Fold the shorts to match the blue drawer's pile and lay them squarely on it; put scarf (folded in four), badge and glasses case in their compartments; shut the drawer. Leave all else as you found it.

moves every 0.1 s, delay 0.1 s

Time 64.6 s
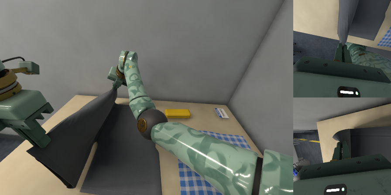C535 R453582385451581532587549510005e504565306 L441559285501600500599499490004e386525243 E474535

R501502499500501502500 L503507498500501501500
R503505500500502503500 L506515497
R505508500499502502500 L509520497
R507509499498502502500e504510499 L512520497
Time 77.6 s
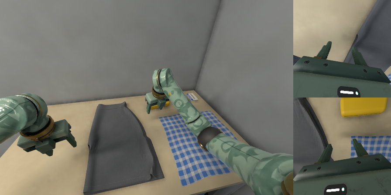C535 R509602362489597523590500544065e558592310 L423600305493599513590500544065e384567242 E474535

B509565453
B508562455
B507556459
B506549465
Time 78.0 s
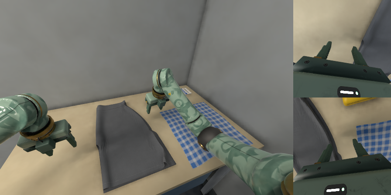C535 R509602362489597523590500544065e559592311 L423600305494599513590500544065e385567242 E474535

B505542470
B503532476
B502522484
B501513491
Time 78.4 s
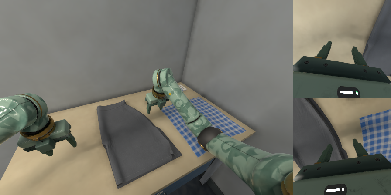C535 R509602362489597523590500544065e560592312 L423600305494599513590500544065e386567241 E474535

hold
hold
hold
hold
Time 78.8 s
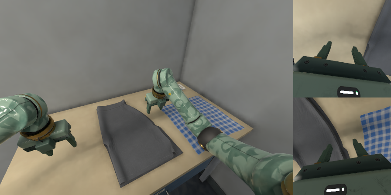C535 R509602362489597522590500544065e559592312 L423600305494599513590500544065e386567241 E474535

hold
E507506
E529523
E556545
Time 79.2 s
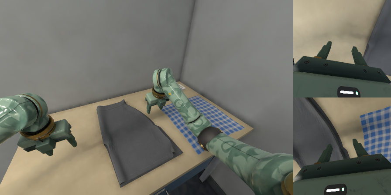C536 R511602362489597523590500543065e561592311 L424600306494599513590500543065e387567243 E475536

E575560
E572558
E548539
hold
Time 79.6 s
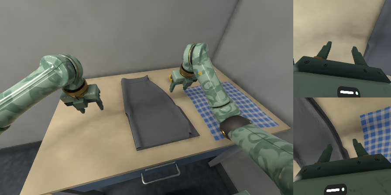C549 R548597356496597525599500516065e582587294 L449595326498599514599500516065e395562276 E491549

hold
hold
hold
hold
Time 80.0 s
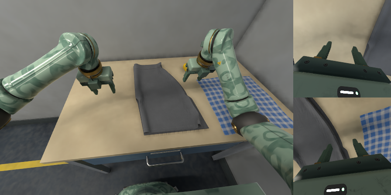C552 R555596354497597525599500511065e585586290 L454594330498599514599500511065e398561282 E494552

hold
R498502499499500500500 L508501503
R497505498498500501497 L518503506499500499496
R495507498497500501500 L528505510498500498500
R494509498496500501500 L534506513498500498500
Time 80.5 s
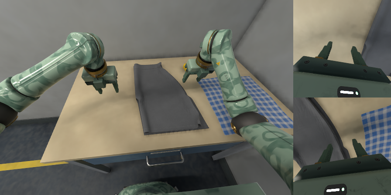C552 R553598354496597522599501511062e584587290 L461596332500599513599499511061e404561286 E494552

R493510498496500501500 L536507514499500498500e535507514
R492510497496500501497 L536507514499500497495e536508512
R493510497496500501500 L536508514498500497500e536507510
R493510497496500501500 L536510514498500497500e537506508
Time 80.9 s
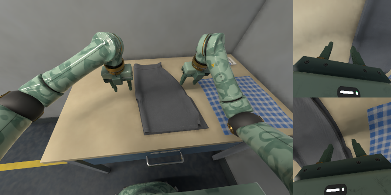C552 R550603353495599516599503511059e582588290 L476599339503599510599496511056e419564291 E494552

R493510497496500501500 L533513513e535508505
R493509497496500501497 L530515513500500499500
R494508498497500501500 L522517510
R496505499498500501500 L515516507
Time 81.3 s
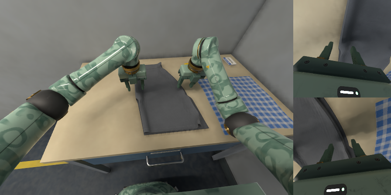C552 R547607352494599511599505511056e579589290 L488605344504600508599495511056e433566293 E494552

R497502499 L507510504
R499500499
R500500499 L500499500
hold
L500500499
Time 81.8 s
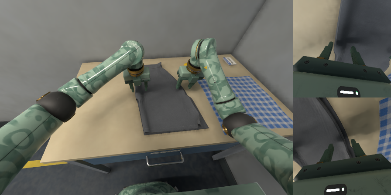C552 R547608352493599510599506511056e578589290 L490608345505600509599494511056e435568293 E494552

R500502499 L500502499
R500504499499500500500 L500504500
R500507499 L500506500
R500508500 L500508500
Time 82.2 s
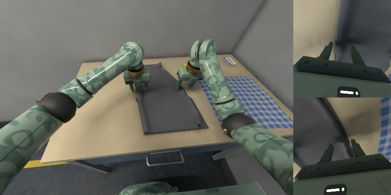C552 R547610352493599509599506511056e577590289 L490610345505600509599494511056e435568292 E494552

R500509499 L500509499
R500509499500499500500 L500509499
R500508499e498504496 L499507499
R500505500e500502498 L500505500
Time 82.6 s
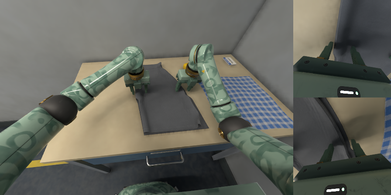C552 R547614351493599508599506511056e575593287 L490614345505600509599494511056e436570292 E494552

L500503500500500499500
hold
hold
L500499499
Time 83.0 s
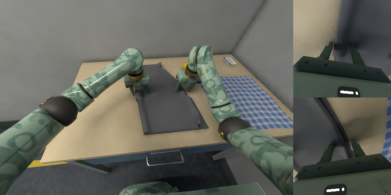C552 R547614352493599509599506511056e575593287 L490614345506599508599493511056e435571291 E494552

R500500499
R500501499 L500500500
R500502500 L500502500
R500502500 L500503500
R500502500 L500503499
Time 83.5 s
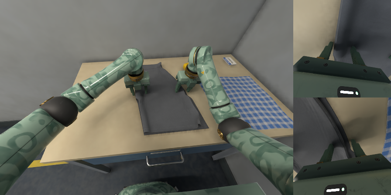C552 R547615352493599508599506511056e575593287 L490615346505599508599494511056e436571291 E494552

R500502500 L501502499
R500503500 L501502500
R500503499 L500502500
R500503499 L500503500
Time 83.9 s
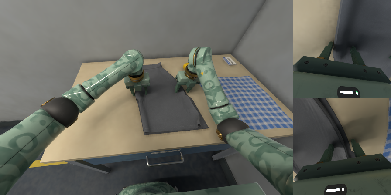C552 R547616352493599509599506512056e574594287 L491616346506599508599493511056e436572291 E494552

L500503500
hold
L500503500
R499503500500500500495 L500503500500500500495
L501503500
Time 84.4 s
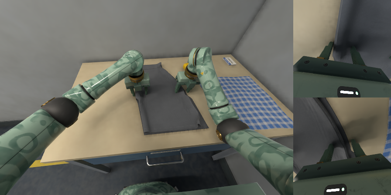C552 R547616352493599509599506512056e574594287 L491617346505600509599494511056e436572291 E494552

R498503500500500500495 L503502501500500499495
R498502500
R498503500500500500494 L503502501501500500493
R497503499 L504502501
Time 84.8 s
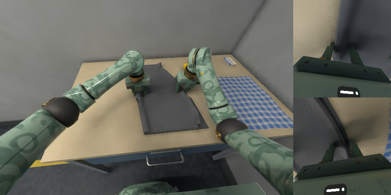C552 R546616352492599509599507512042e573594287 L491617346506599508599493511042e437572291 E494552

R498502499500500499495 L503502500500500500496
R498503500 L503502500
R498503500500500499496 L503502500500500500496
R497503499 L503502500
